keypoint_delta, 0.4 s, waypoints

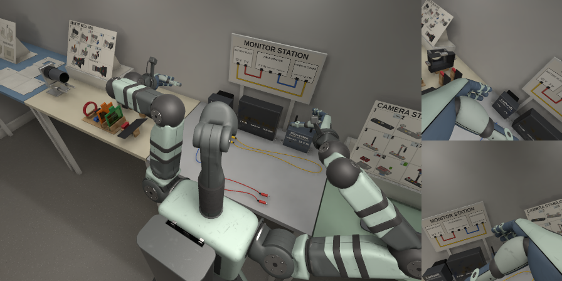R 300 500 595, -48 38 79, 83 -8 55, 81, tips 13 -10 103, 18 89 104, 3 90 105, -11 90 102. L -139 532 851, 88 38 30, 42 -30 -86, 81, tips 13 10 103, 18 -89 104, 3 -89 105, -11 -90 102. Base. Camera 955, 0 71 70, 100 -1 0

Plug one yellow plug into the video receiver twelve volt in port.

R499500499500499500500499500 L499500499500500500500499501 B543540498
